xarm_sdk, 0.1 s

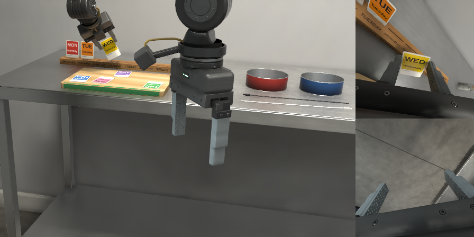R 448 -452 134, 0 0 -100, 0 100 0, 110. L 625 517 105, 56 52 -65, 83 -29 48, 49. Base. Camera 124 -1000 400, 44 83 -34, 89 -45 4
right.set_servo_cartesian([447.7, -451.9, 133.9, 180.0, 0.0, 180.0])
right.set_gripper_position(850)
left.set_servo_cartesian([625.5, 516.8, 105.1, 143.5, -36.2, 94.2])
left.set_gripper_position(376)
base.move(0.0, 0.0, 0.0)

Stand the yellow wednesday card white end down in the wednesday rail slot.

right.set_servo_cartesian([447.8, -451.9, 133.8, 180.0, 0.0, 180.0])
left.set_servo_cartesian([622.4, 557.7, 101.4, 152.8, -54.1, 81.0])
left.set_gripper_position(284)
base.move(0.1, 0.0, 0.0)
